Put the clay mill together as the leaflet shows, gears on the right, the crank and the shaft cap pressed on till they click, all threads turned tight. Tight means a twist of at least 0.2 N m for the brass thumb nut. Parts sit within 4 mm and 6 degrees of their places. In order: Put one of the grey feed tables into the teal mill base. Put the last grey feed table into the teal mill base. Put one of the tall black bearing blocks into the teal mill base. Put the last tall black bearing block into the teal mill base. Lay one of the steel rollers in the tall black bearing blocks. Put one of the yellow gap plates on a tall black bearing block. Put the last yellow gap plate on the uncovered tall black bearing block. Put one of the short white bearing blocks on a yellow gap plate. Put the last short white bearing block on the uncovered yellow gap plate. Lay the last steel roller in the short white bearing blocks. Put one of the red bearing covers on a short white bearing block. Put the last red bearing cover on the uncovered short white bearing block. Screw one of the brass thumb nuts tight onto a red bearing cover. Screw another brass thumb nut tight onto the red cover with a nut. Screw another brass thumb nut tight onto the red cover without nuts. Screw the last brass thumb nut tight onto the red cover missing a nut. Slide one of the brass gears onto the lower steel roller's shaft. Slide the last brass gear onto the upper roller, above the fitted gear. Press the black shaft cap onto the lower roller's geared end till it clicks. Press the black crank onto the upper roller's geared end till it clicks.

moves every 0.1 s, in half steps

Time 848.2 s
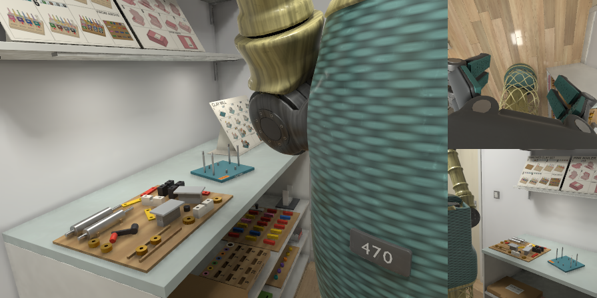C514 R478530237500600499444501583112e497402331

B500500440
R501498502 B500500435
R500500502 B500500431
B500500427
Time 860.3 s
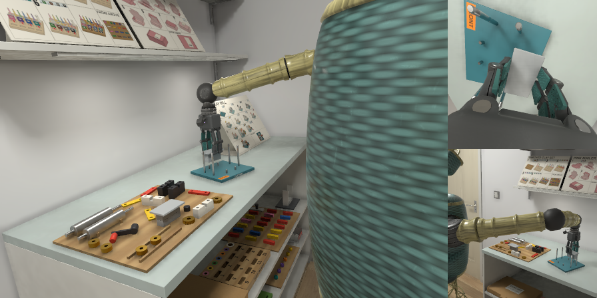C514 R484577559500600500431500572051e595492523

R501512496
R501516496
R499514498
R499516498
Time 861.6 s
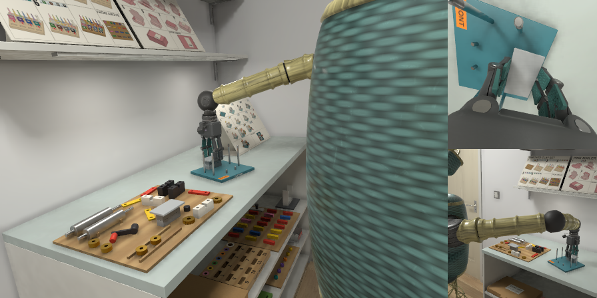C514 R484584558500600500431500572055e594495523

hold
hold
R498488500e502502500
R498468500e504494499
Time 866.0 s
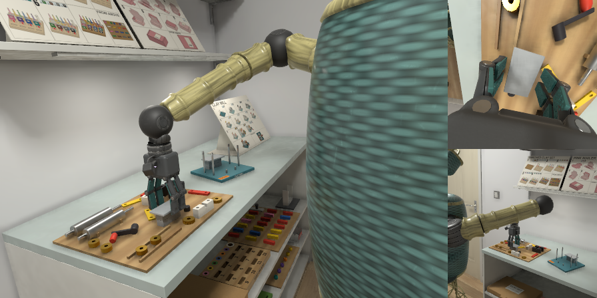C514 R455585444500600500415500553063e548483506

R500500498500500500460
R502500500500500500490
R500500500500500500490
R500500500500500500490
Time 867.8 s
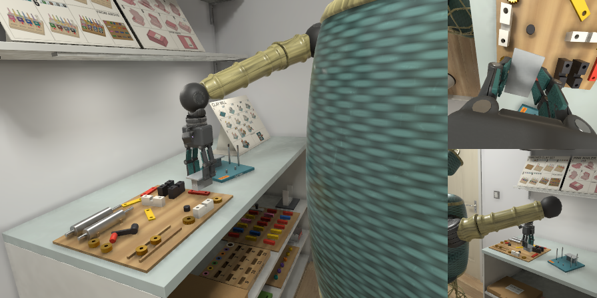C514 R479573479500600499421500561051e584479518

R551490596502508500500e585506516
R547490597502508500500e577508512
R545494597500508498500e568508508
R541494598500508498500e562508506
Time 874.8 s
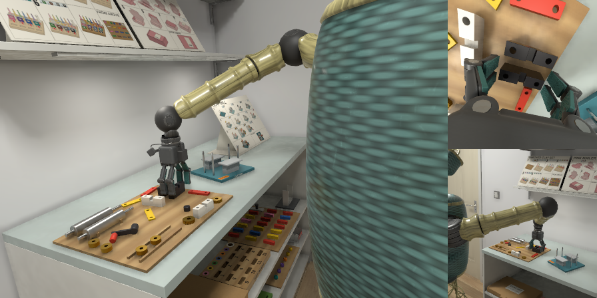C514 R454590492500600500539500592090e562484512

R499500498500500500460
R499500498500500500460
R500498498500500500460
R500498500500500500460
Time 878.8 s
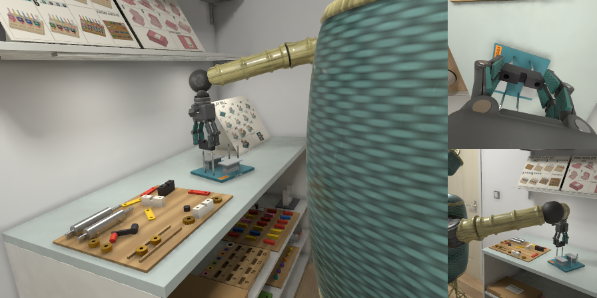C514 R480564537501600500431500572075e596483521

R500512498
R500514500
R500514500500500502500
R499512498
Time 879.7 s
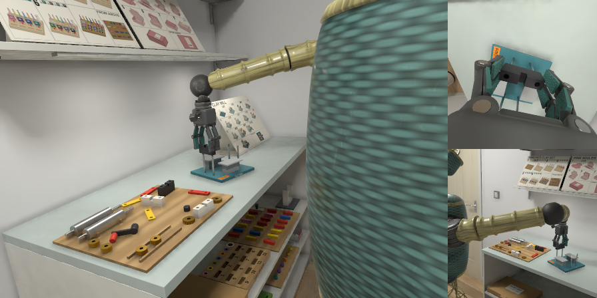C514 R480568537500600500431500572075e596485521

R498518500
R498538500
R500552500e494528507
R500556500500500500500e494530507
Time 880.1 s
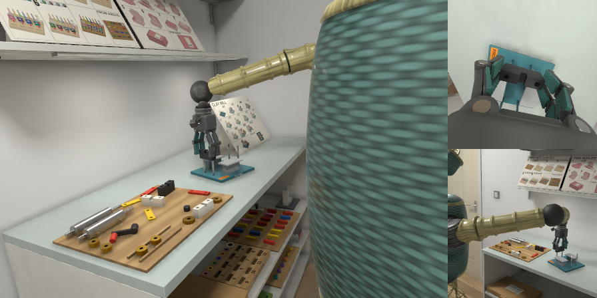C514 R480575537500600500431500572075e595488522

R500560500e492532506
R499558498
R499546498
R500530500
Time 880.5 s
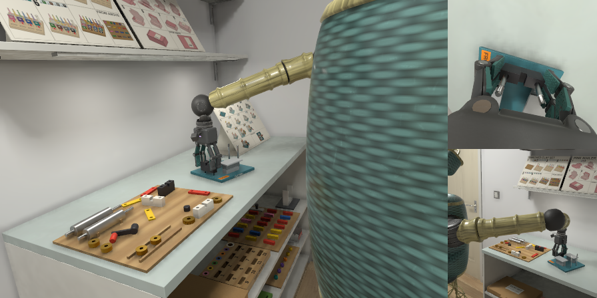C514 R480587537500600500431500572075e593494523

R500516500
hold
hold
R500500500500500500510
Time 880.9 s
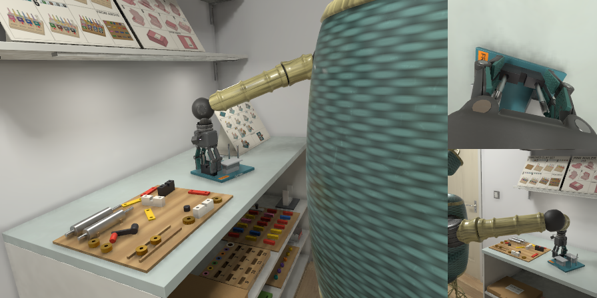C514 R480589537500600500431500572075e593494523

R500500500500500500509
R500500498
hold
R500496498
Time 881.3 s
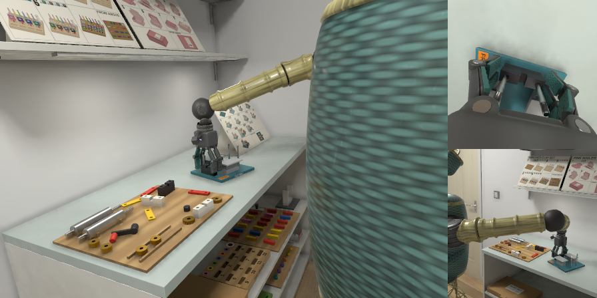C514 R480589536500600500431500572084e593494523

R500480500
R496464499500502500500
R484462490500512500500e493486496
R470470481500520500500e479490495
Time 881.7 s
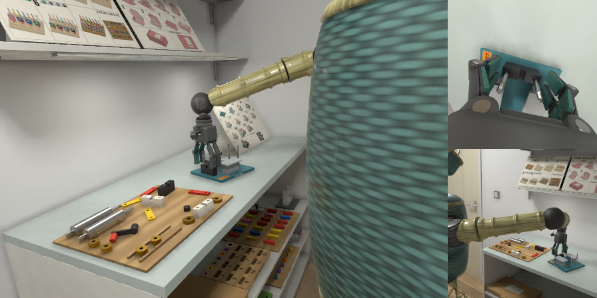C514 R479583536500600500434500575084e593492522

R459482474500528500500e463492493
R450490470500534500500
R449496465500536500500
R447496465500536500500
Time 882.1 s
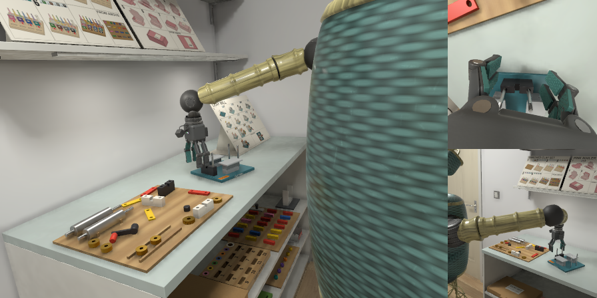C514 R469581530500600500453500588084e583489520

R448494467500536500500e450492486
R447496465500534500500e450498486
R447496465500534500500e446500485
R449496465500536500500
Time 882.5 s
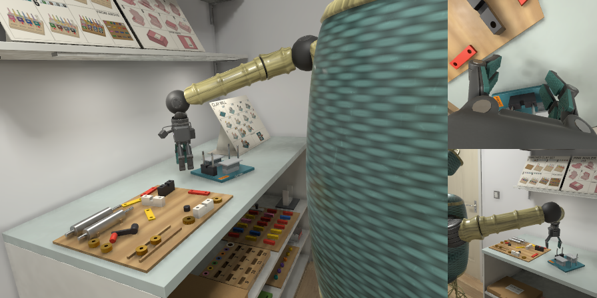C514 R457580523500600500478500598084e572488517

R453496462500536500500
R458494459501536502503
R463494454501536502500e465488483
R471496450500534500500e469490484
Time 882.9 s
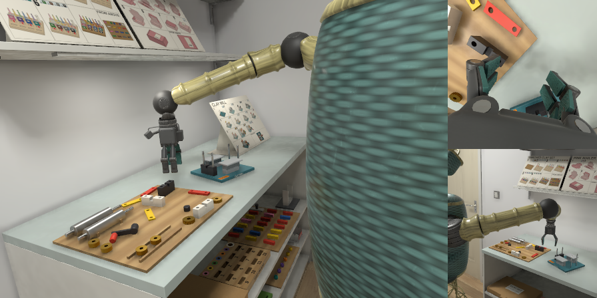C514 R448579514500600500506500600087e563486513

R479496442500534500500e473488485
R484496437500536500504e478484487
R492498439500532500500
R498504446500526500500
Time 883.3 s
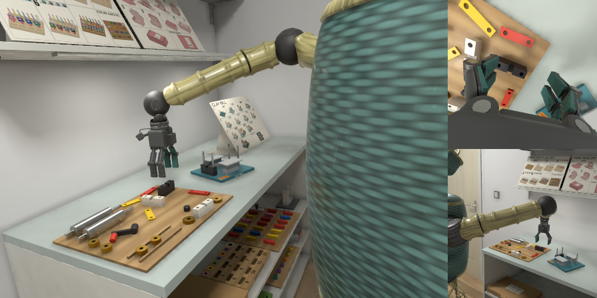C514 R444578501500600501531499595091e557482510

R500520463498516500500
R500528482498508500500
R499522494
hold
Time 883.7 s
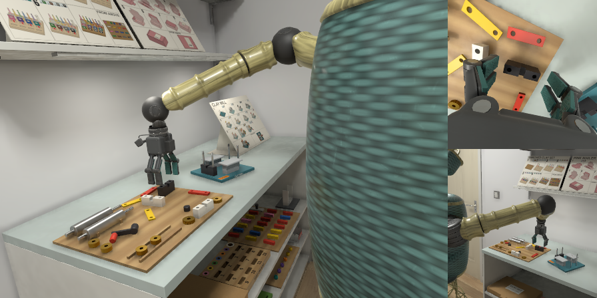C514 R444583496500600500539500592091e555482509

hold
hold
hold
hold
R502516500e501514504
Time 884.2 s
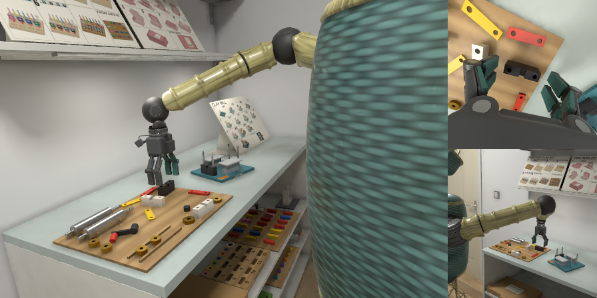C514 R444583496500600500539500592091e555482509

R502532500e499522506
R503538503e497524505
R500528500e496512501
R499516498e498506500
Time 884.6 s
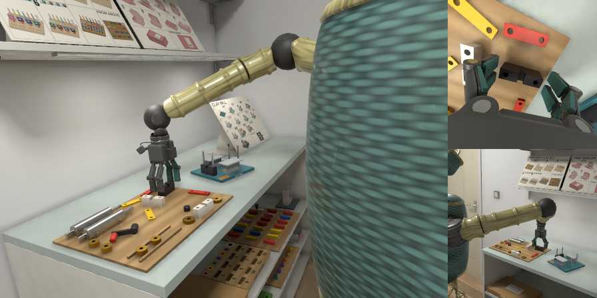C514 R445590496500600500539500592091e554486510

R499504498
hold
R500500500500500500460
R500500500500500502460
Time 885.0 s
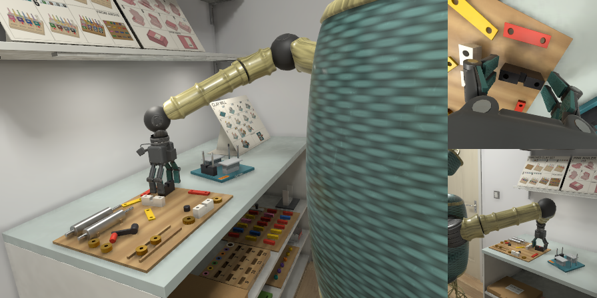C514 R445590496500600500539500592091e554487510

R500500498500500500460
R500498500500500500460
R498500500500500500490
R500500500500500500490
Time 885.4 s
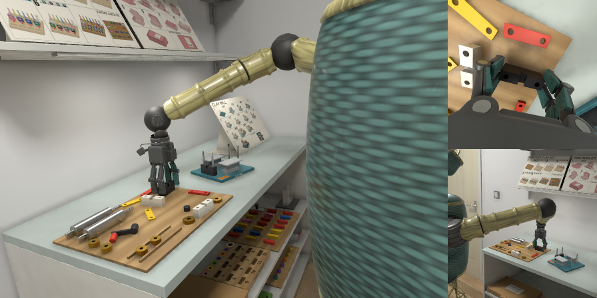C514 R444590496500600500539500592075e554487510

R500500498500500500490
hold
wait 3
R503480503500498500500
R508462508500496500500
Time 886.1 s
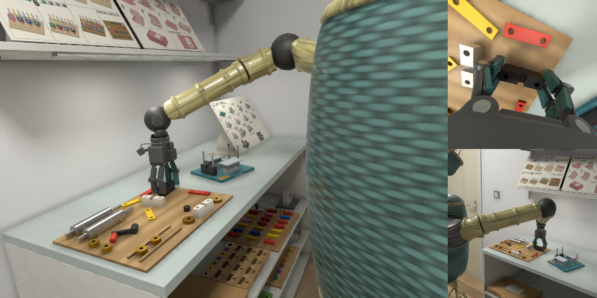C514 R445589496500600500538500592075e555486510

R523450524500488500500e535480510
R538450540500480500500e551484518
R551448555500472500500e565484521
R557446563500468500500e571484521
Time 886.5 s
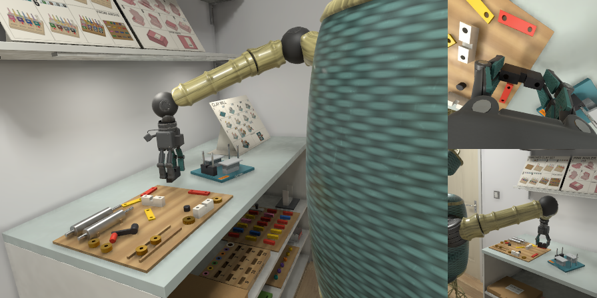C514 R452579504499600500525500597075e565481513

R561446566500466498500e574486519
R563446566500466498500e574488517
R564454568500466498500e574490515
R565458571500466500500e572496515
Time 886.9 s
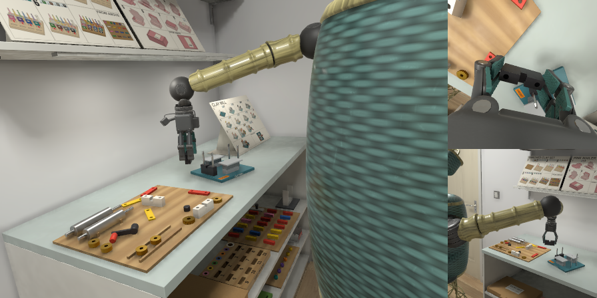C514 R466568519500600500499500600075e582479517

R567462571500464498500e573500513
R567468571500464498500e567504512
R565476571500464498500e564504509
R564480570500464500500e562508508
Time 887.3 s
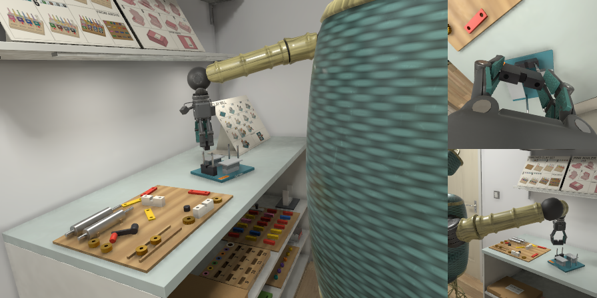C514 R481561534500600499473500596075e597480520

R564486568500464500500e560508506
R566490569502464500500e554512507
R565496571502464499500e556516505
R564500570500466498500e548520505
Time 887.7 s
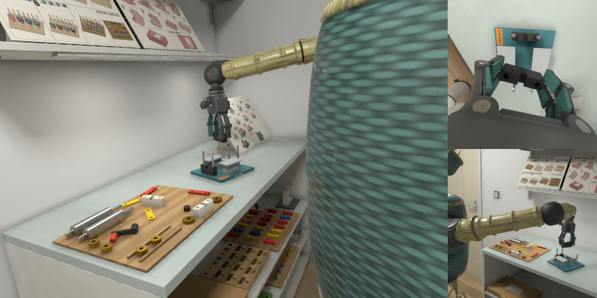C514 R495559549500600500447500585075e610482521

R556504560500470498500
R546508550500474500500
R533516534502482500500
R519522517502490500500
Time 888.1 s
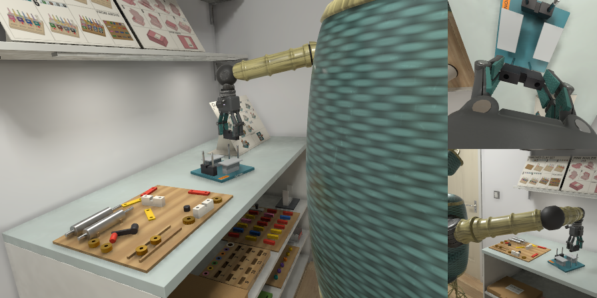C514 R506561561500600500432500574075e617486522

R505516505
R500506500
hold
hold
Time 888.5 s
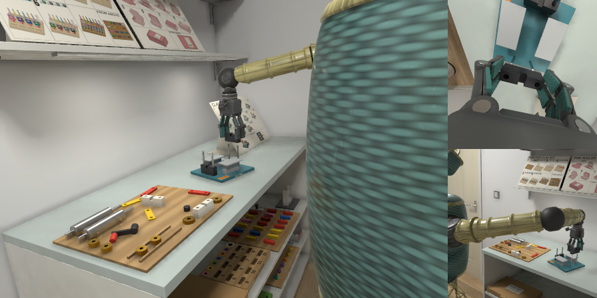C514 R507563561500600500431500572075e618486522

hold
R496498499
R497500497
R497506497
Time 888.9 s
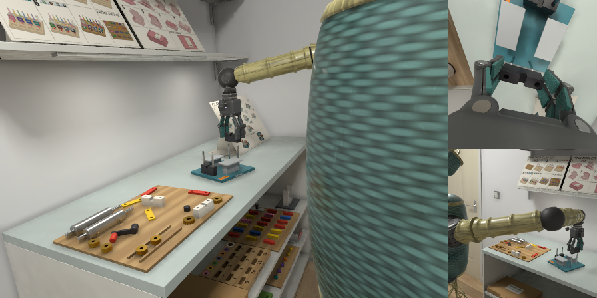C514 R506563561500600500431500572075e618486522

R499512498
R499514498
R499514498e499514504
R499514498
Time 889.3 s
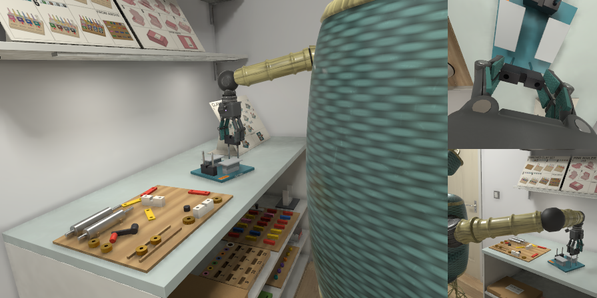C514 R506566561500600500431500572075e617488522

R500512500
hold
hold
R500502500
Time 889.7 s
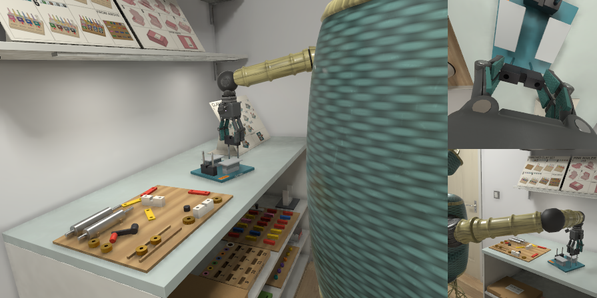C514 R506566561501600500431500572075e617488522

R500494500
R500486500
R500480498
R499486496
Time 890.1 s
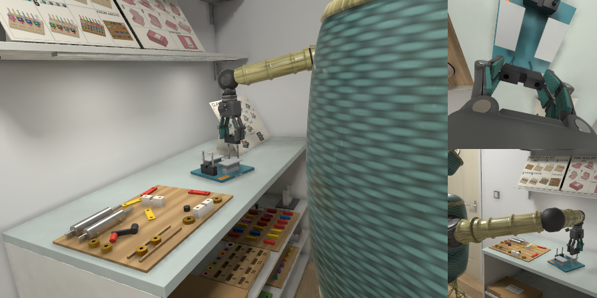C514 R506564561500600500431500572075e617487522

R499494498
hold
R500498500498500500500
hold
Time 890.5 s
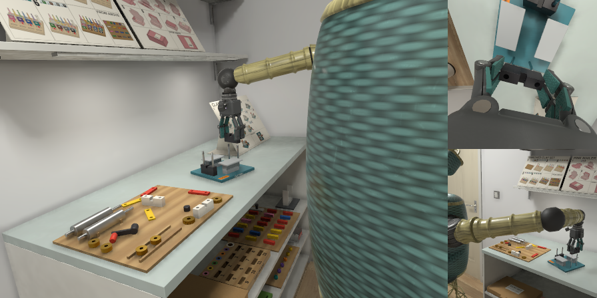C514 R506564561500600500431500572075e617487522

hold
R500504498
R500510498
R500512500
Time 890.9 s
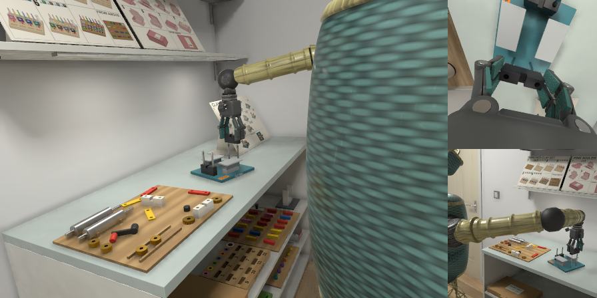C514 R506565561500600499431501572075e617487522

R498512500
R499512498
R500512498
hold
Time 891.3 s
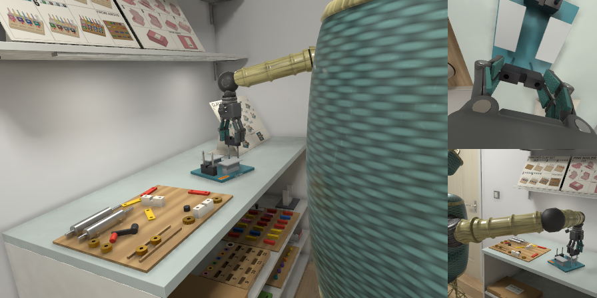C514 R506568561500600499431500572075e617488522

hold
hold
hold
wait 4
R499516498
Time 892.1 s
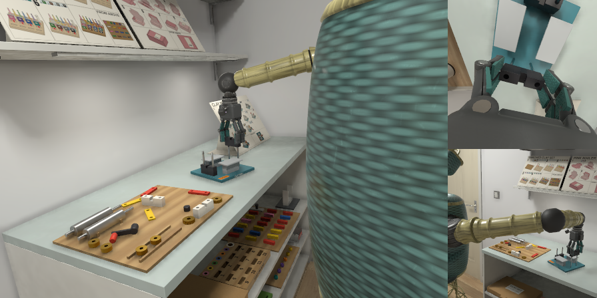C514 R506568561500600499431500572075e617488522

R499536498e499520504
R499554498e497526505
R499572498e494532507
R499594498e492540508
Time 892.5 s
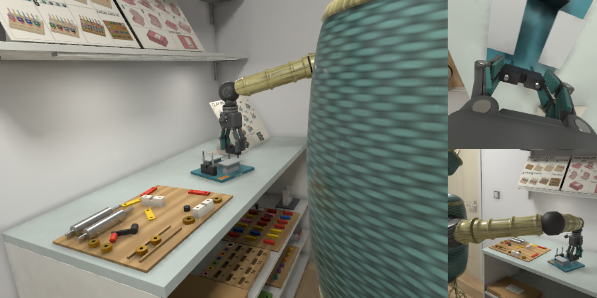C514 R506580561500600500431500572075e616492523

R499570498e490530506
R501540496e495516503
R499526496e500512502
R500516498
